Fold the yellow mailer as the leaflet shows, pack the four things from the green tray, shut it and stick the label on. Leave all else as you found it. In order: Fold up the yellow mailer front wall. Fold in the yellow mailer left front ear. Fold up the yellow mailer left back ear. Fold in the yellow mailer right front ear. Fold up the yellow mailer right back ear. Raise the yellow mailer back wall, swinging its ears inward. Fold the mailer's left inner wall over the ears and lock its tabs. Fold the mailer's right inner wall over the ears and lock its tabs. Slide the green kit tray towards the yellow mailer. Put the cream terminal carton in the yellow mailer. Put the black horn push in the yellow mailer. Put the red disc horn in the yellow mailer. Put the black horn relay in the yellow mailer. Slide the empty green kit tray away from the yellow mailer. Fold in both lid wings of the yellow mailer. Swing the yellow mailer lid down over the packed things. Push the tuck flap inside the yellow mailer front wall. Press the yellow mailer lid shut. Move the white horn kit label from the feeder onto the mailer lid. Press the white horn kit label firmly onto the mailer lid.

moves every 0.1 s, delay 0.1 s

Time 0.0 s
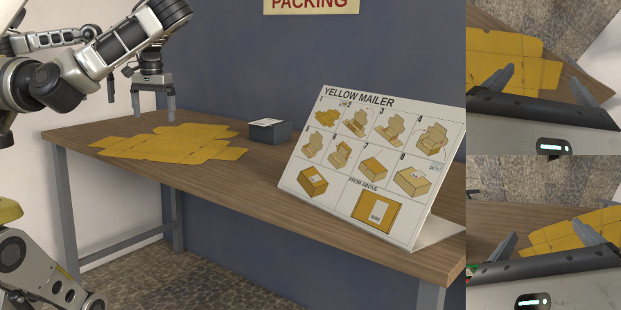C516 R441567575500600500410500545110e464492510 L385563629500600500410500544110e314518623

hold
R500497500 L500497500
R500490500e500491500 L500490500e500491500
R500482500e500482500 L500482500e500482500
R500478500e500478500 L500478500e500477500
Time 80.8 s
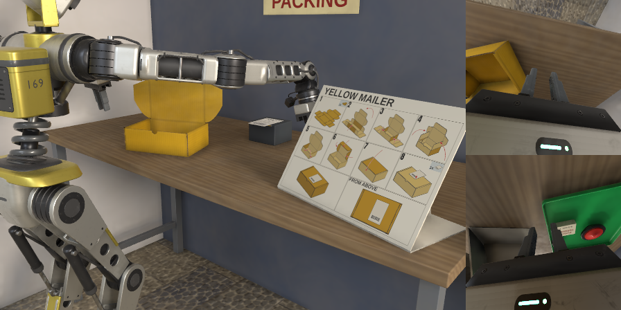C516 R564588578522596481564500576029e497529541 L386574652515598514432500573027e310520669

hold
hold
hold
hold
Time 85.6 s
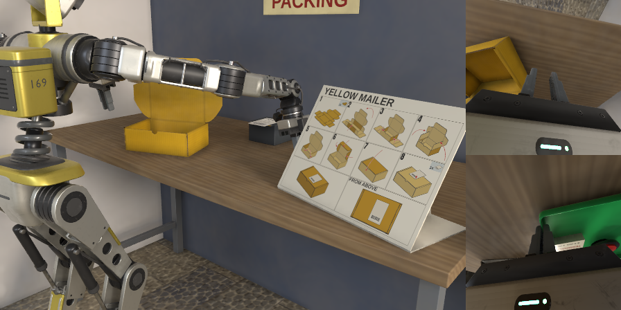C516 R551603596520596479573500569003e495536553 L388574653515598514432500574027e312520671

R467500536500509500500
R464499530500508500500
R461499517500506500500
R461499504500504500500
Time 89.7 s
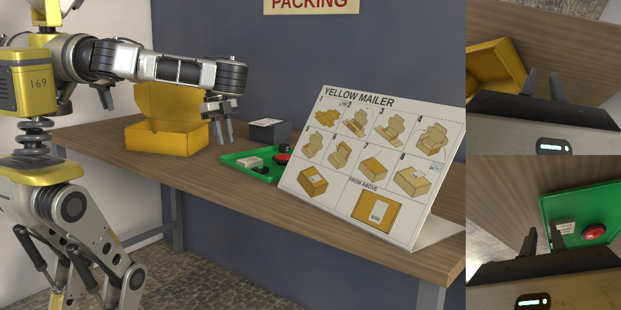C516 R494589587519596478576500565033e496531529 L388574653516598514432500574027e312520671

R513499497500472501505e498494484
R512500497500472501500
R512500497500472500505
R512499496500472500500
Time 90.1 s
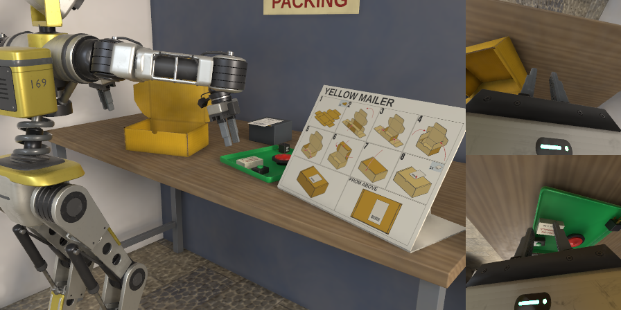C516 R499589586525596487544501590043e496528523 L388574653516598514433500574027e312520671

R512499496500472501505
R512500497500472501500
R512500497500472501505
R511500497500472501500
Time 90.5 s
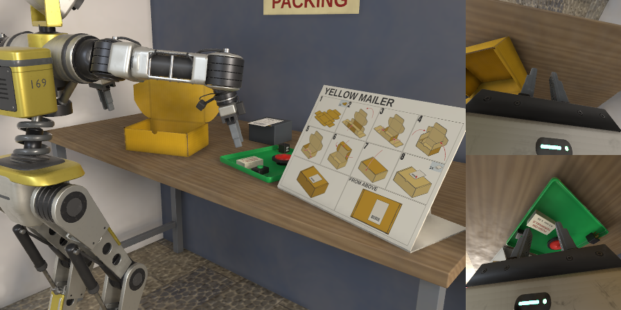C516 R504589584527596498503501600053e493526515 L388574653516598514432500574027e312520671

R511499497501472501505
R511500497501472500500
R511500497500473500503
R508500497499477501500
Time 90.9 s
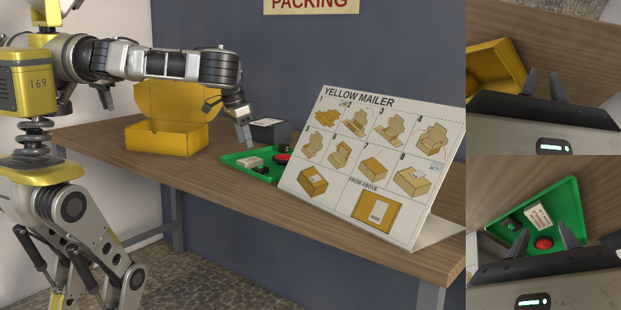C516 R509589583525596510463500593061e490524507 L388574653516598514432500574027e312520671

R506499498500482500500
R504500499500489500500
R502500499500495500500
hold
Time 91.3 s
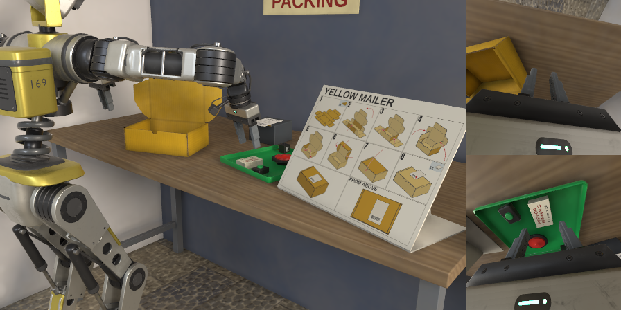C516 R511589582521597515443500582061e489522504 L388574653516598514432500574027e312520671

hold
R500500500500500500500
hold
R500502500
R501514500
R501526500
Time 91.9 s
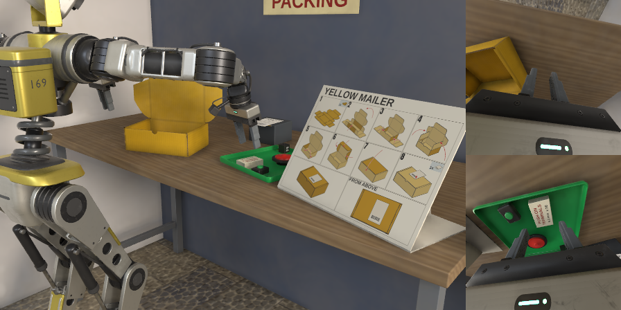C516 R511589582521597515442500582061e489522504 L388574653516598514432500574027e312520671

R500531500
R500528500500500500497
R500521500
R500513500500500500497
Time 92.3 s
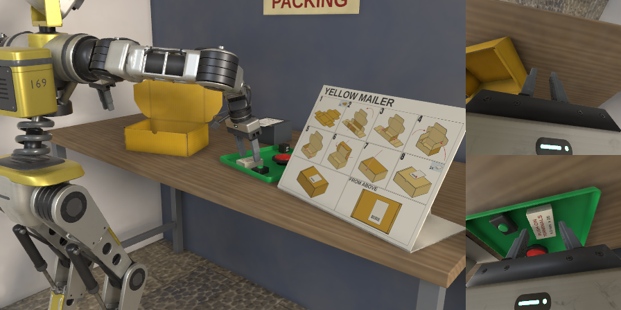C516 R512600582521597515442500582058e490524506 L388574653516598514432500574027e312520671

R500506500
R500502500500500500497
hold
R500500500500500500497
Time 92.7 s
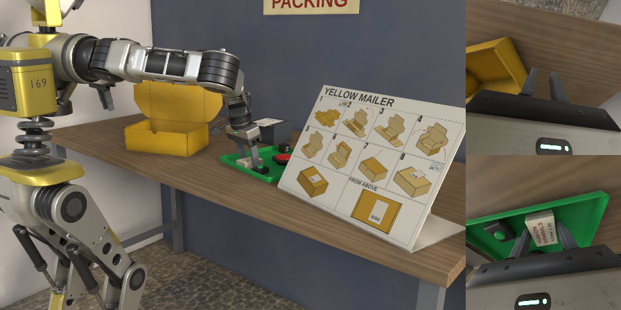C516 R512604582521597515442500582052e490525507 L388574653516598514432500574027e312520671

hold
R500500500500500500497
hold
R500500500500500500497
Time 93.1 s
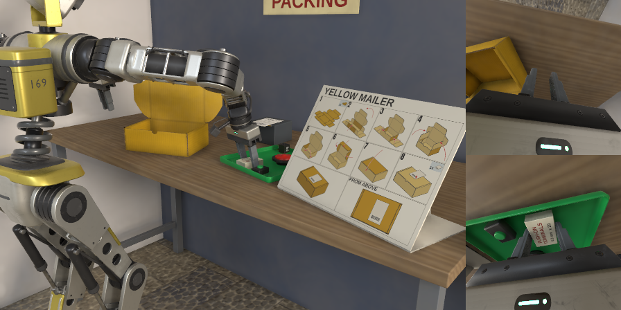C516 R512604582521597515442500582046e490525507 L388574653516598514432500574027e312520671

hold
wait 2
R494478504
R487456508
R482447511500499500500
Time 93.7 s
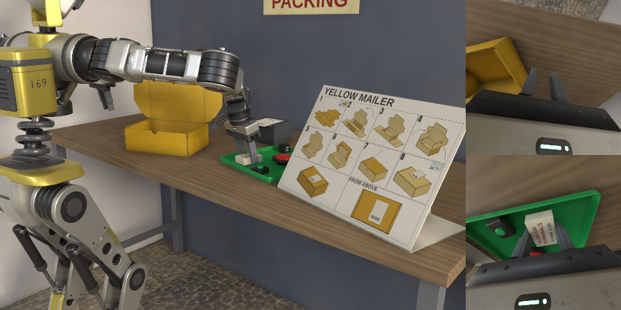C516 R510598583521597515442500582044e490525507 L388574653515598514432500574027e312520671

R479452513500497500500
R471464519500494500500
R462477525500491500500
R456489529500490500500e512505531
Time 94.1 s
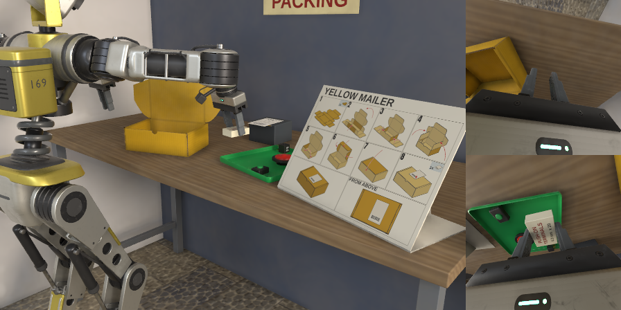C516 R499580590520597516437500578044e491523508 L388574653515598514432500574027e312520671

R454498530500490500500e512505537
R454501530500490500500
R453502530500490501500
R453502530500490501500
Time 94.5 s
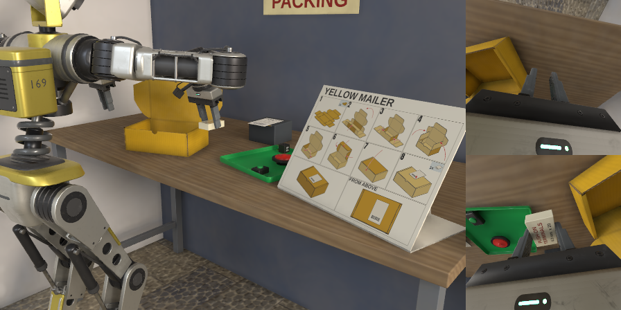C516 R479578603518596519426500567044e496526523 L388574653515598514432500574027e312520671

R453502530500490500500
R453501530500490500500
R453501530500490500500e494507554
R453501530500490500500e489504555
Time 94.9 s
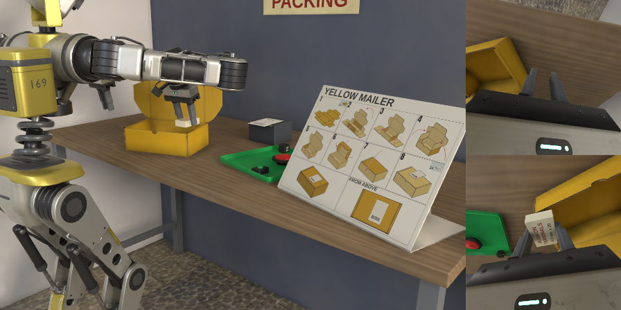C516 R459579616515597521417500556044e497531546 L388574653515598514432500574027e312520671

R453501530500490500500e485505553
R453501529500490501500e480504551
R455501528500490501500e477504547
R462501524501492500500e479502538
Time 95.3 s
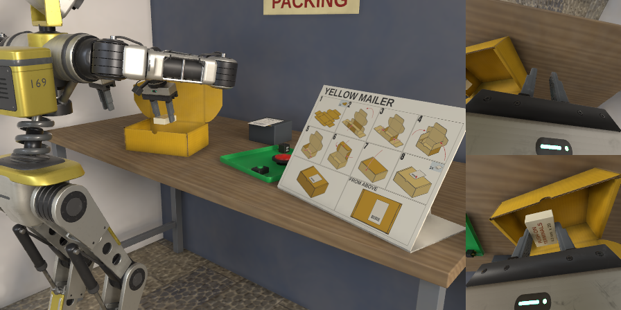C516 R439580629511597523410500543044e490533569 L388574653515598514432500574027e312520671

R471501518501495500500
R483500511
R492500506500499501500
hold
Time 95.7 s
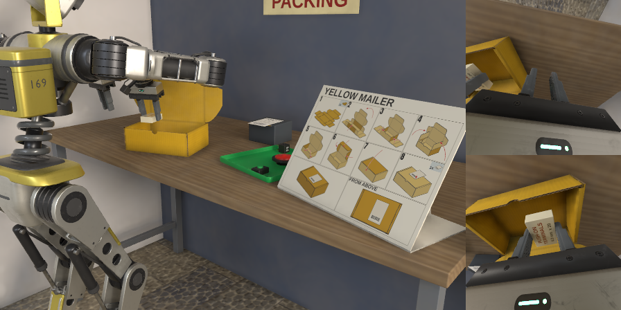C516 R428580636510597524407500537044e483533582 L388574653516598514433500574027e312520671

R499500500
hold
hold
R500517500
R500535500
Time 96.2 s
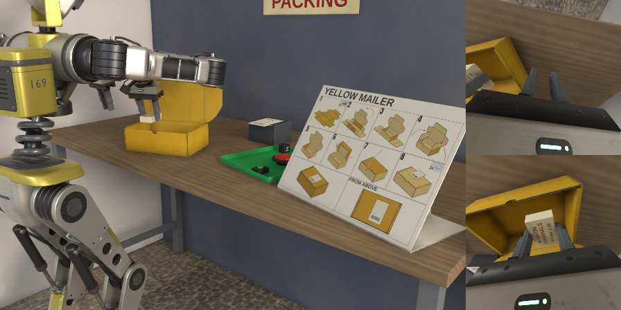C516 R428580636509597524407500537044e482534583 L388574653516598514432500574027e312520671

R501542500
R501540500
R500533500
R499525499
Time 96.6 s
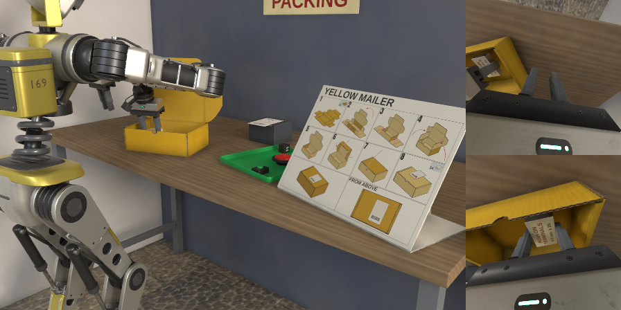C516 R428596637509597524407500537044e481542581 L388574653516598514432500574027e312520671

R500516500
R500510500500500500513e499501500
R500504500
hold
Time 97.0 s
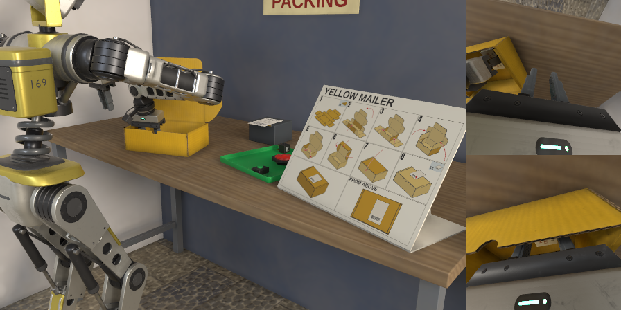C516 R428604636509597524407500537049e481546580 L388574653516598514432500574027e312520671

hold
hold
hold
R500477500
R501454500
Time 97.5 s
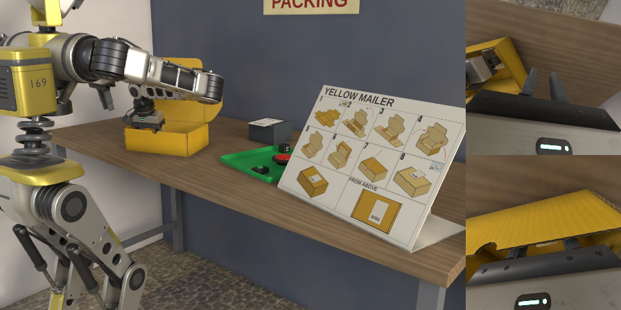C516 R428604636509597523407500537057e481545580 L388574653516598514432500574027e312520671

R504444498500501500500
R510449493500502500500
R525464485500504500500e518477481
R538480477500506500500e524483465
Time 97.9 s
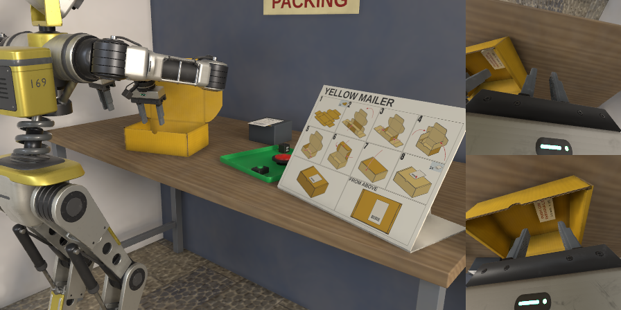C516 R430583635509597524407500538057e484536580 L388574653516598514432500574027e312520671

R546491472500507500500e524493453
R548497471500506500500e522496446
R548501471499506499500
R547501471499507499500
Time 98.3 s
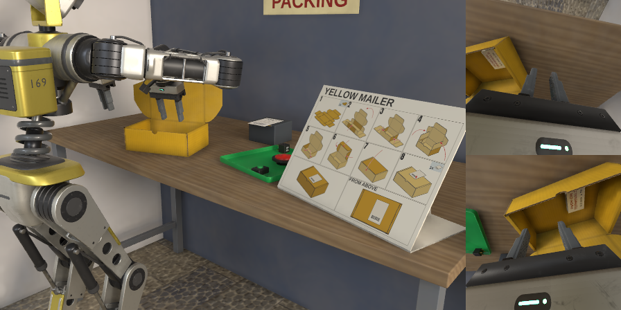C516 R451578622512597523412499547057e494531561 L388574653516598514433500574027e312520671

R547500470500507500500
R547500470500507500500
R547501468500506500500
R545500467500506500500
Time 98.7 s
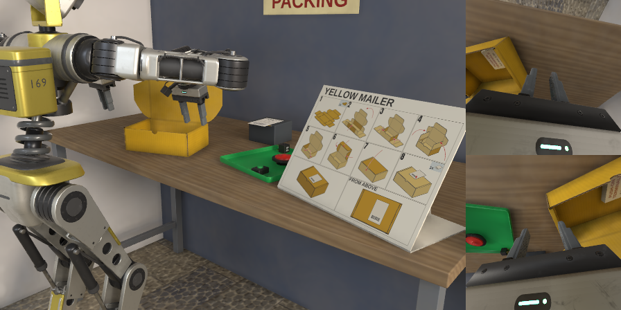C516 R471578609514597522417500556057e497529537 L388574653516598514433500574027e312520671

R543500464500507500500
R541500462499507499500
R540500461499507500500
R540500461500507500500
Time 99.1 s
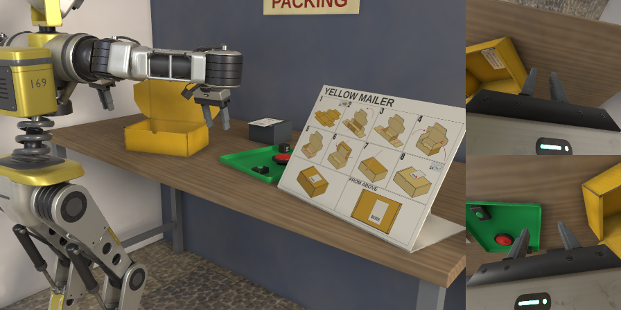C516 R489578593516597520423500563057e493524514 L388574653516598514433500574027e312520671

R540503461500507500500
R539507462500506500500
R538514463500506500500e484494476
R536519465500506499500
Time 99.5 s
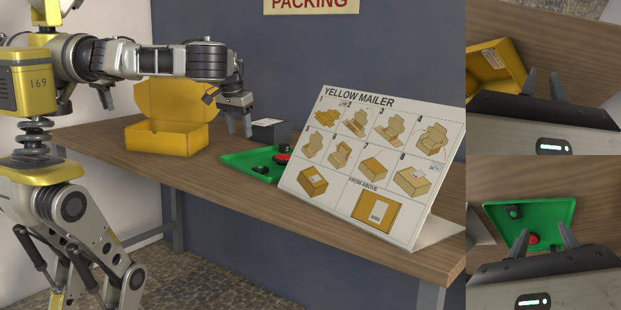C516 R506580576518597518429500571057e485519497 L388574653516598514432500574027e312520671

R529520472500505499500
R521517479499504500500
R512511487
R506505494
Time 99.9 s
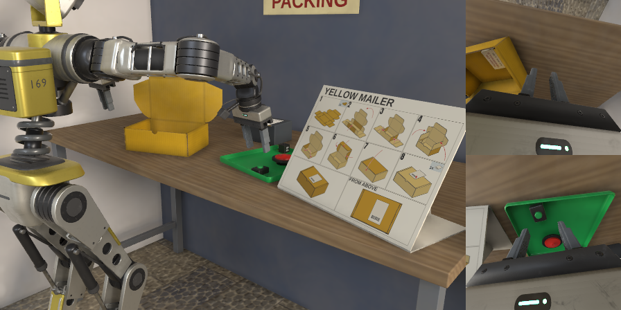C516 R517588565519597517434500575057e480517491 L388574653516598514432500574027e312520671

hold
R501500500
R500500500
hold
R500502500
R501513500500497500500
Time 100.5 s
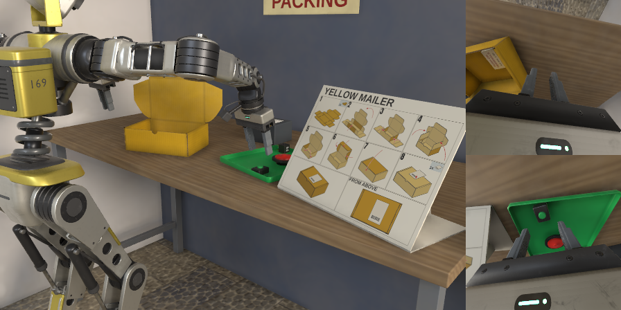C516 R518589564519597517434500575057e480517491 L388574653516598514432500574027e312520671

R501526500500494500500
R501531500501495500500
R500529500
R500521500
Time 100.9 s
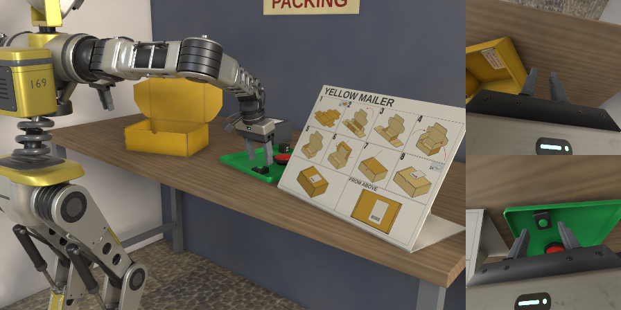C516 R519598564518597518430500571057e481518493 L388574653516598514433500574027e312520671

R499513500
hold
R500501500
hold
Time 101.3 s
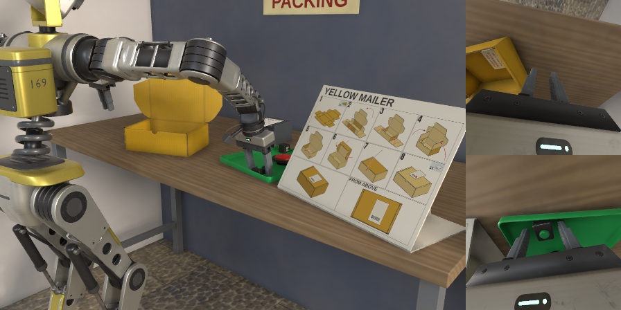C516 R518604564518597518430500571057e483519495 L388574653516598514433500574027e312520671

R500500500500500500471
hold
hold
hold
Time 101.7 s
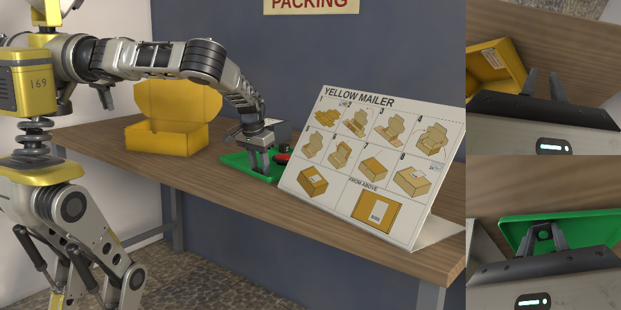C516 R519604564518597518430500571033e483519495 L388574653516598514432500574027e312520671

hold
R500500500500500500494
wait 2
R495478505
R489456511
R485447515499499500500
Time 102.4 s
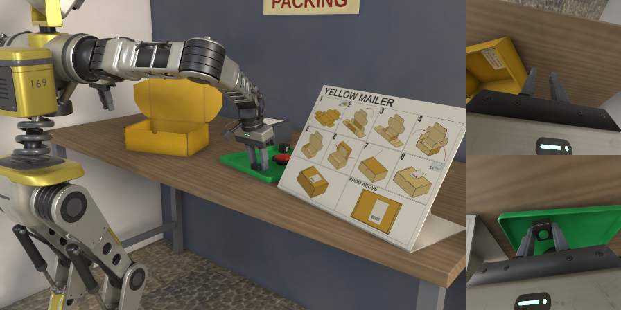C516 R517598566518597519430500571033e482518494 L388574653515598514432500574027e312520671

R482451518500497500500
R475464525500495500500
R467477533500494500500
R462489539500493500500
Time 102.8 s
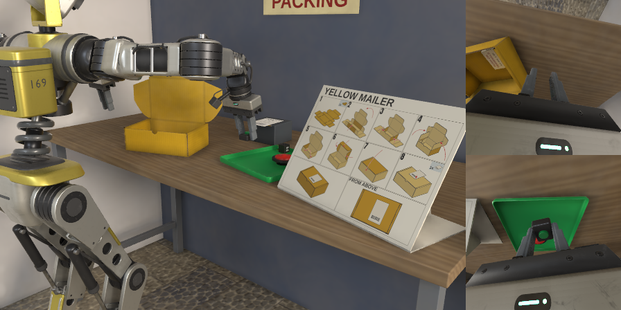C516 R508580575518597519426500567033e482518493 L388574653516598514432500574027e312520671

R460497540500493500500
R459500539500493500500
R460501539500493500500e520512542
R459501539500492501500e517510547
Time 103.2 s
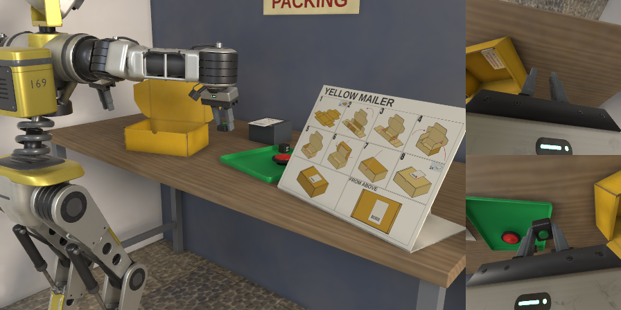C516 R491578592516597520420501559033e490523507 L388574653515598514432500574027e312520671

R458500538500492501500e514510550
R456501536501493500500e510510552
R455502534501493500500
R454502532500493500500
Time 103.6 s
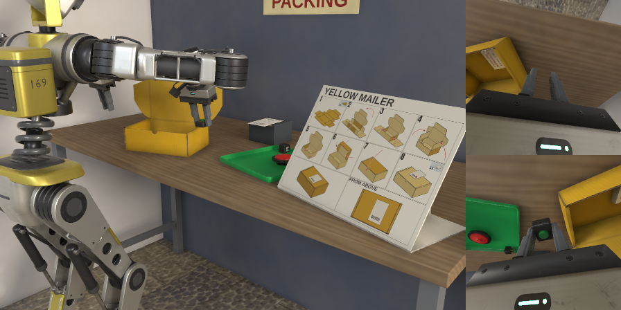C516 R472578608513597522414500550033e497527528 L388574653515598514432500574027e312520671

R453503531500493501500
R453503531500493500500
R454502530500493500500
R461501525500494500500e487504545
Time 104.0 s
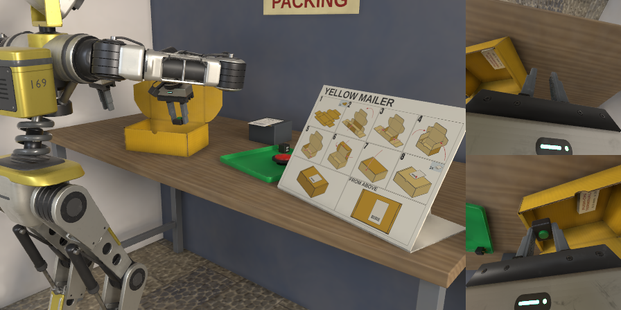C516 R452580622511597523409501541033e496532553 L388574653515598514432500574027e312520671

R471501518501496501500e488500532
R483501511
R492501505
R497500502500500500500
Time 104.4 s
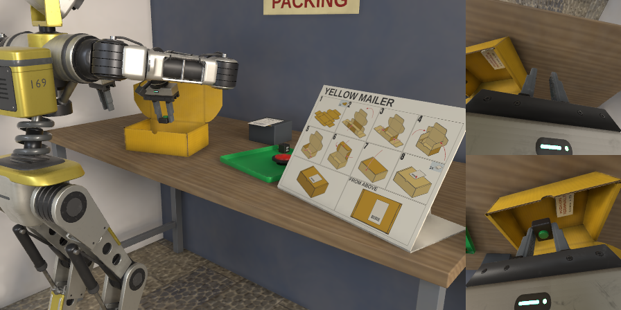C516 R442580629509597524407500537033e491533568 L388574653515598514433500574027e312520671

hold
hold
hold
R501517500
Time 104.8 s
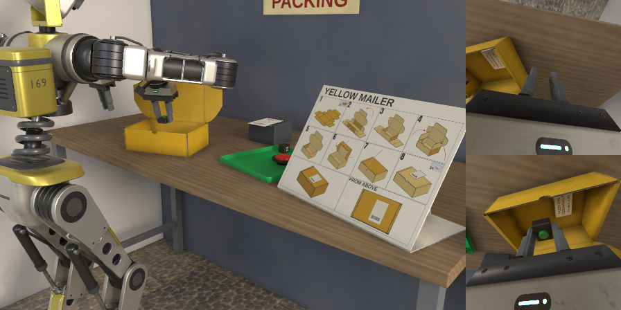C516 R441580629509597524407500537033e491533569 L388574653516598514432500574027e312520671

R501534500
R500543500
R500540500
R499533499
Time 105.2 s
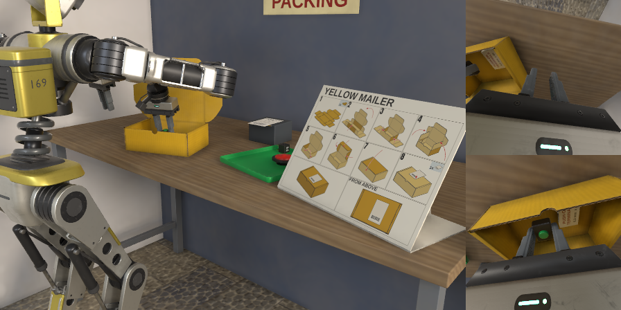C516 R441594629509597524407500537033e490539568 L388574653516598514432500574027e312520671

R500525499
R500517500
R500510501500500500513
R500504500
